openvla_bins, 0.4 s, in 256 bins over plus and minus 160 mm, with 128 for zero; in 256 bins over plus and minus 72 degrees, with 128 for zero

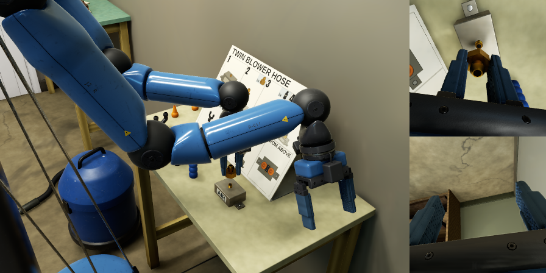R 255 158 823, 21 96 15, 90 -26 36, 94. L 71 89 1093, 1 83 56, -100 4 -5, 28. Camera 779, -1 -83 -56

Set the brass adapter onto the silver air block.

128 128 128 128 128 128 255 128 146 135 128 128 128 0
